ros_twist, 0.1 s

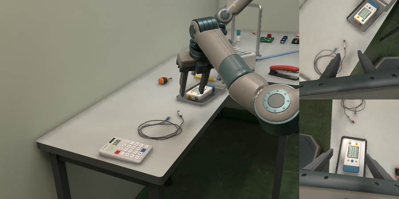R 448 -514 898, 37 38 -85, 72 -69 0, 110. L 567 -278 926, 4 -42 -91, -99 -11 0, 60. Camera 815 773 1354, -8 -92 -39, -99 11 -5

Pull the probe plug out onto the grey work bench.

right_twist: {linear: {x: -0.049, y: 0.005, z: 0.069}, angular: {x: -0.18, y: 0.14, z: -0.01}}
right_gripper: {position: 0.110}
left_twist: {linear: {x: 0.000, y: 0.000, z: 0.000}, angular: {x: 0.00, y: 0.00, z: 0.00}}
left_gripper: {position: 0.060}
